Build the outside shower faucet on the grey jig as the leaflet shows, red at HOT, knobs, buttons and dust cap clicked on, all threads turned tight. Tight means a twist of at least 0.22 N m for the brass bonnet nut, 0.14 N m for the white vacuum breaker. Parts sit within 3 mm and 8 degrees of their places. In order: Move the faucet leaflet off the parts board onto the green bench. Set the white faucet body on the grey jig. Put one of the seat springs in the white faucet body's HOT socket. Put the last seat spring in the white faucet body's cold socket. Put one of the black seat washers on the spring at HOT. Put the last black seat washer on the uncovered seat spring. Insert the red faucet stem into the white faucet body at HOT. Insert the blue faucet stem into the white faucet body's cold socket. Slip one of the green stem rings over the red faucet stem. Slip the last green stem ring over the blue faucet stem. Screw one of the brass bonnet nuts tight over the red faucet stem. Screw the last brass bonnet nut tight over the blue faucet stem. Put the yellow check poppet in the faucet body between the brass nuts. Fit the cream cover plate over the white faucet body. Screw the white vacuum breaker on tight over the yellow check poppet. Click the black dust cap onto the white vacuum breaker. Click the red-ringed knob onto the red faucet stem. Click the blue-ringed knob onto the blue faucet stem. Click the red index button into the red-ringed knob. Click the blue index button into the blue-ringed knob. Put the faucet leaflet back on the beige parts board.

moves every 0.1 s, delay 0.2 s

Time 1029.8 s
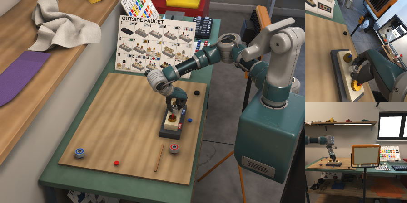C537 R524762584499600500588501547020t515527624i524562626m506562626r490543556l478542551e578690587

R500499497500526500500
R501499498500526500500
R501499498500526500500e488477496
R501499498500526500500
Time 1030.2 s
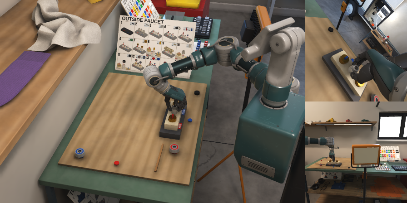C537 R523762584499600500599501512020t515526624i524562626m506562626r490543556l478542551e576692586

R500499498501526500500
R501501498500526500500
R501499499500526500500t501524492
R501499498500526500500
